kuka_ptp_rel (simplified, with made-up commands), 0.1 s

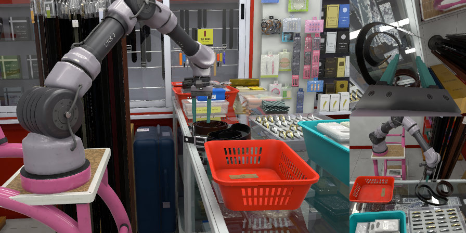R joints -50 44 -6 81 -13 66 -45, 676 385 93, -2 -2 -100, -94 34 1, 47. Camera 496 -1013 419, 5 98 -22, 100 -6 -2

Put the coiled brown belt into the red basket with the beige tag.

PTP_REL {A1 -1.11, A2 2.05, A3 0.45, A4 -3.63, A5 -1.03, A6 1.40, A7 -1.24}
GRIP(49.6)
